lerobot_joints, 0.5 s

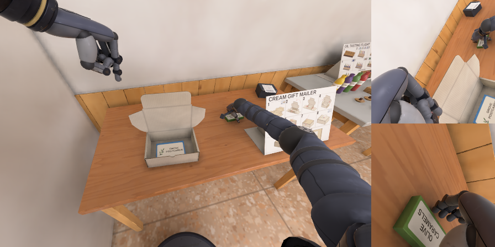R joints 67 33 -77 42 42 -41 9, 752 -424 798, 7 -47 -88, 99 16 0, 84, tips 15 -2 125, 21 96 125, 4 96 125, -12 97 121, -28 97 106. L joints 97 39 -46 112 86 -100 37, 458 111 1240, 9 -6 -99, -82 56 -11, 0, tips 21 -44 81, 18 -48 125, 6 -43 74, -10 -40 66, -22 -39 60. Torso joints 664. Base. Head -8 44. Camera 131 -11 1379, 71 -10 -70, -14 -99 0
{"right_j1.pos": 67.0, "right_j2.pos": 32.7, "right_j3.pos": -76.5, "right_j4.pos": 41.6, "right_j5.pos": 42.5, "right_j6.pos": -40.9, "right_j7.pos": 8.6, "right_grip.pos": 87, "right_thumb_x.pos": 15.0, "right_thumb_y.pos": -2.3, "right_thumb_z.pos": 124.8, "right_index_x.pos": 20.9, "right_index_y.pos": 96.5, "right_index_z.pos": 125.2, "right_middle_x.pos": 3.9, "right_middle_y.pos": 96.3, "right_middle_z.pos": 125.4, "right_ring_x.pos": -12.4, "right_ring_y.pos": 97.4, "right_ring_z.pos": 121.4, "right_little_x.pos": -27.7, "right_little_y.pos": 96.9, "right_little_z.pos": 105.7, "left_j1.pos": 97.1, "left_j2.pos": 38.6, "left_j3.pos": -45.8, "left_j4.pos": 111.9, "left_j5.pos": 86.0, "left_j6.pos": -99.5, "left_j7.pos": 37.4, "left_grip.pos": 0, "left_thumb_x.pos": 20.8, "left_thumb_y.pos": -44.2, "left_thumb_z.pos": 80.7, "left_index_x.pos": 17.6, "left_index_y.pos": -47.8, "left_index_z.pos": 124.6, "left_middle_x.pos": 5.9, "left_middle_y.pos": -43.4, "left_middle_z.pos": 74.5, "left_ring_x.pos": -9.9, "left_ring_y.pos": -40.2, "left_ring_z.pos": 66.5, "left_little_x.pos": -22.0, "left_little_y.pos": -38.9, "left_little_z.pos": 60.0, "t1.pos": 664.0, "forward.pos": 0.0, "left.pos": 0.0, "turn_left.pos": 0.0, "pan.pos": -7.9, "tilt.pos": 44.0}

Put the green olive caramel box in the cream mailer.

{"right_j1.pos": 67.0, "right_j2.pos": 32.7, "right_j3.pos": -76.5, "right_j4.pos": 41.7, "right_j5.pos": 42.5, "right_j6.pos": -41.0, "right_j7.pos": 8.7, "right_grip.pos": 51, "right_thumb_x.pos": 15.2, "right_thumb_y.pos": 14.2, "right_thumb_z.pos": 123.9, "right_index_x.pos": 20.8, "right_index_y.pos": 73.4, "right_index_z.pos": 125.2, "right_middle_x.pos": 3.9, "right_middle_y.pos": 74.5, "right_middle_z.pos": 125.5, "right_ring_x.pos": -12.4, "right_ring_y.pos": 74.4, "right_ring_z.pos": 121.4, "right_little_x.pos": -27.7, "right_little_y.pos": 73.4, "right_little_z.pos": 108.8, "left_j1.pos": 97.1, "left_j2.pos": 38.6, "left_j3.pos": -45.7, "left_j4.pos": 111.9, "left_j5.pos": 86.0, "left_j6.pos": -99.6, "left_j7.pos": 37.4, "left_grip.pos": 0, "left_thumb_x.pos": 21.3, "left_thumb_y.pos": -44.5, "left_thumb_z.pos": 80.6, "left_index_x.pos": 17.3, "left_index_y.pos": -48.2, "left_index_z.pos": 124.3, "left_middle_x.pos": 5.8, "left_middle_y.pos": -43.4, "left_middle_z.pos": 75.2, "left_ring_x.pos": -9.9, "left_ring_y.pos": -40.2, "left_ring_z.pos": 66.4, "left_little_x.pos": -22.7, "left_little_y.pos": -38.4, "left_little_z.pos": 60.5, "t1.pos": 664.0, "forward.pos": 0.0, "left.pos": 0.0, "turn_left.pos": 0.0, "pan.pos": -7.9, "tilt.pos": 44.0}
